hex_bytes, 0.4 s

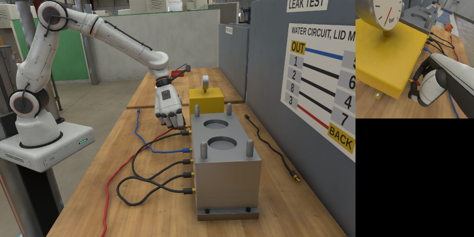R -2 427 910, 26 95 15, 1 16 -99, 0, tips 25 50 154, 26 80 156, 9 64 89, -14 61 80, -31 59 73. Base. Camera 464, -2 38 92, 100 6 0

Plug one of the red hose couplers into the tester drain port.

8967EE8287CF813897FFF80A84E7CA8127B37BD80080080080280D7F97F780D7FA800800800
